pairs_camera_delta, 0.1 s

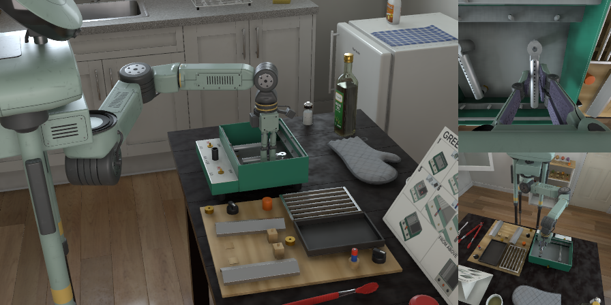R 113 6 1824, 4 89 45, 20 43 -88, 16. Base. Camera 939, -4 -89 -45

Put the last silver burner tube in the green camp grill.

position x=+1 y=+6 z=+4 grip=-16 | base forward=+0 left=+0 turn_left=+0.0
